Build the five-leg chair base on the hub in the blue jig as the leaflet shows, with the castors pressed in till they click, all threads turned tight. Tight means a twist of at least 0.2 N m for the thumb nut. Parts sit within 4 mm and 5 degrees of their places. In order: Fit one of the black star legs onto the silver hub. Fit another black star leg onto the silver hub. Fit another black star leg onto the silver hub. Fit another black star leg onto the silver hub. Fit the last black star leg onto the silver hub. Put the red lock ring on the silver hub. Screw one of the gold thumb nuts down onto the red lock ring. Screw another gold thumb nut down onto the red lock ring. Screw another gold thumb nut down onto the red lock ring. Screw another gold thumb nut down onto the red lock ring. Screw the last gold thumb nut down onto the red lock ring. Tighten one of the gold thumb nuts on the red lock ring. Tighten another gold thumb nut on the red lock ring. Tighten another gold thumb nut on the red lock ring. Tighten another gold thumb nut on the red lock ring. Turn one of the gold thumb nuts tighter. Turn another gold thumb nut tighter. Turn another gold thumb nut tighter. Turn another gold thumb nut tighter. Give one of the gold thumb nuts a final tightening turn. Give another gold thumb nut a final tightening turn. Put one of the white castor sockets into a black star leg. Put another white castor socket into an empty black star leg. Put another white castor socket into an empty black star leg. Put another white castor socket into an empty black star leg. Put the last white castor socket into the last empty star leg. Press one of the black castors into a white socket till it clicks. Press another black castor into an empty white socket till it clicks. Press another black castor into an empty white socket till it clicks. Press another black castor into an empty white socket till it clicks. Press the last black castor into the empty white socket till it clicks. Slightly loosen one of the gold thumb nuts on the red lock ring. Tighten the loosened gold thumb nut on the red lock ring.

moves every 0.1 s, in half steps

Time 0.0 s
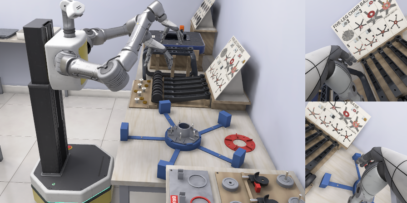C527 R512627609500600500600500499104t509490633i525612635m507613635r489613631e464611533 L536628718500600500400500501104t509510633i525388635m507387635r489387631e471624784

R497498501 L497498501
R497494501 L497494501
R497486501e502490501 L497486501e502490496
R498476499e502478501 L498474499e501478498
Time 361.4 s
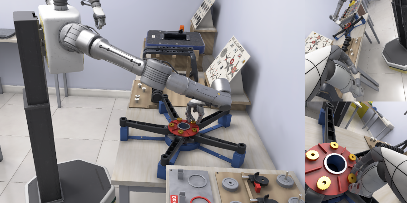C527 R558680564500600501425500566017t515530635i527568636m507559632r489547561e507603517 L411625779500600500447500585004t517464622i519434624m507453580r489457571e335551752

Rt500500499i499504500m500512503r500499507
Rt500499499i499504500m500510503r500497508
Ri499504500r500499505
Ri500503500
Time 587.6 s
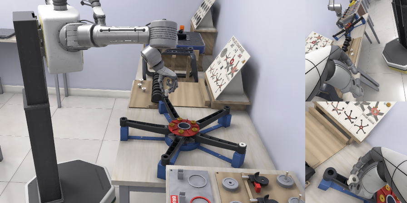C527 R527661606494600502599505515018t516532634i526567635m506565634r489547560e512566525 L411625779500600500447500585004t517464622i519434624m507453580r489457571e335551752

R548500396502518501500t499519494i498489497m501493498e454486422
R538500393502518501500t499521493i498488496m500492497
R530498391501520503500t499523492m500491496
R521498388501520503500t499522492i497487495
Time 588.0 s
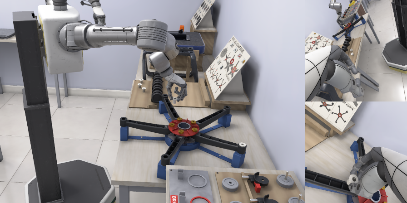C527 R536661584493600504600507501018t516533634i527567635m506566635r489547560e501563508 L411625779500600500447500585004t517464622i519434624m507453580r489457571e335551752

R512498388501518503500t498519494i497489496m500492496
R501500386501518503500t499521493i497488496m500491496
R494500387502520501500t499522493i497487496
R487498388502520501500t498519494i498489496m500492497
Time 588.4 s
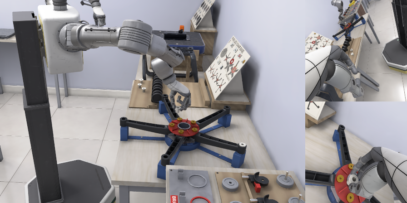C527 R537661560492599507599508487018t516532634i526567635m507566634r489547560e486561493 L411625779500600500447500585004t517464622i519434624m507453580r489457571e335551752

R479498388503518504500t498521493i497488496
R475500388503516504500t498519494i498489496
R474500390502518501500t497515496i498491497m500494498
R474498390502518501500t498517494i498490496m500493497
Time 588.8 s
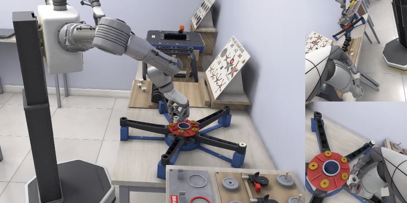C527 R533661536492599510596510474018t516532634i526567635m507566635r489547560e468557482 L411625779500600500447500585004t517464622i519434624m507453580r489457571e335551752

R476498391501518503500t497516495i498490497
R475500388501518503500t497516495i498491497m500494497
R474500390502516501500t497517495
R474498390504516502500t497515495e436490483
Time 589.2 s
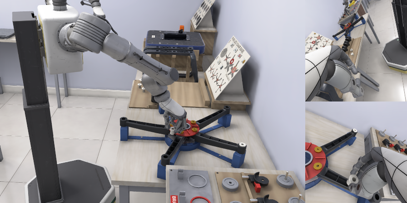C527 R528661513492599512592512462018t515532634i526567635m507566634r489547560e453553477 L411625779500600500447500585004t517464622i519434624m507453580r489457571e336551752

R474498390504518502500t497518495i498490497m500493498
R478498399502518501500t497517495m500494498
R477500410502516501500t497515495i498491497
R483502431502510501500t497518495i497490497m499493497
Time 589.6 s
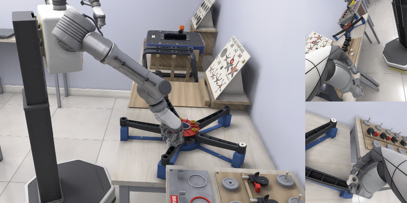C527 R523661491492599515586514451018t516532634i527567635m507566635r489547560e442551475 L411625779500600500447500585004t517464622i519434624m507453580r489457571e336551752

R488506455500506500500t497515495i497491497m499494497
R493508476t497515496
Rt497515496
Rt497515496
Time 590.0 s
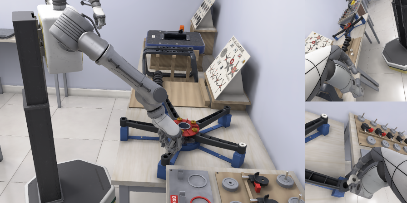C527 R522663485492599515585515449019t515532634i525567635m506566634r489547560e441551475 L411625779500600500447500585004t517464622i519434624m507453580r489457571e336551752

Rt496515495
Rt496516495
Rt496516495
Rt496515495
R499500502t496515495
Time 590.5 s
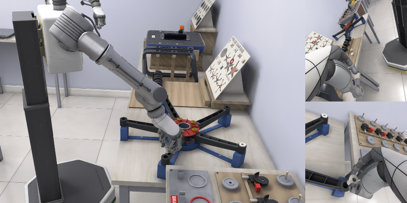C527 R521663485492599515585514449019t515532634i525567635m506566634r489547560e441551475 L411625779500600500447500585004t517464622i519434624m507453580r489457571e336551752

Rt496515495m501495498
Rt496515495
Rt495515496
Rt495515496
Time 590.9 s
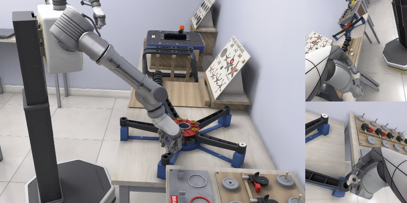C527 R522663485492599515585514449019t515531633i525567635m507566634r489547560e442551475 L411625779500600500447500585004t517464622i519434624m507453580r489457571e336551752

R497500501t495515496
R494508503503502499500t495516495i499491497
R489516508t495516495
R492520507t495516495
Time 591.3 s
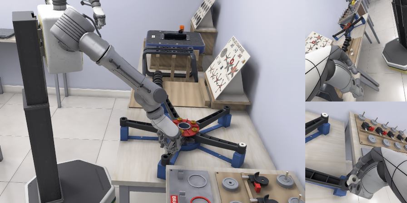C527 R521665486493598516584515448019t515531634i526567635m507566634r489547560e442551475 L411625779500600500447500585004t517464622i519434624m507453580r489457571e336551752

R495520504t495515495
R497516501t495515495
R498510499t495515495
R499504497t495515495
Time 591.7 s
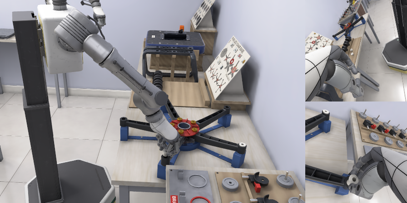C527 R520668487493598516584515448019t515531633i526567635m507566634r489547560e445552476 L411625779500600500447500585004t517464622i519434624m507453580r489457571e336551752

R499502497t495515496
R500500496t495515496
R500500496t495515496
Rt495515495
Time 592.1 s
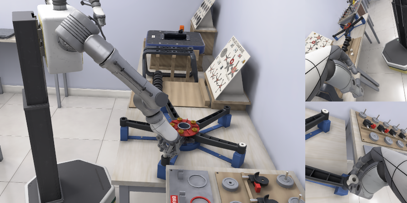C527 R520669486493598516584515448019t515531634i526567635m507566634r489547560e446552476 L411625779500600500447500585004t517464622i519434624m507453580r489457571e336551752

R499502497t494515495
R499502497t494515495
R499502497t494515496
R498502499t494515496
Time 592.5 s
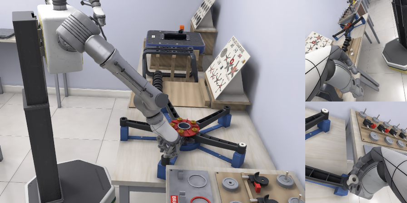C527 R521669485493598516584515449019t515531633i526567635m507566634r489547560e446552476 L411625779500600500447500585004t517464622i519434624m507453580r489457571e336551752

Rt494515496
Rt494515495
R498498499t494515495
Rt494515495
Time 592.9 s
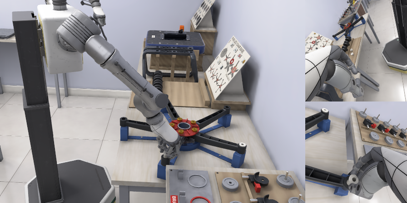C527 R521670485493598516584515448019t515531633i526567635m507566634r489547560e447552476 L411625779500600500447500585004t517464622i519434624m507453580r489457571e336551752

Rt494515496m500495499
R495500502496500500500t494515496
R493504505489500496500t494515496
R495504509486498492500t494515496
